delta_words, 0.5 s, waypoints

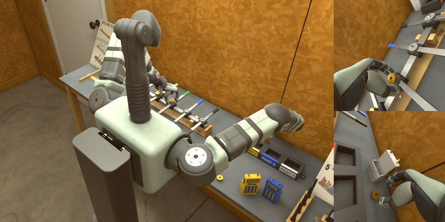R 457 966 968, -10 99 1, 5 -1 100, 35, tips 12 15 104, 20 63 105, 6 63 105, -9 34 55. L 7 940 1187, -1 100 -1, -86 -1 -52, 36, tips 13 -15 105, 20 -64 106, 5 -64 105, -9 -34 55. Base. Camera 1031, -1 65 76, 100 2 0

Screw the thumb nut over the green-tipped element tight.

R right 1 close 1t500500500i500500500m500500500r500500500 L right 1 up 2 away 1 tipaway 1 ccw 53 close 1t500500500i500499500m500500500r500500500 B500500500
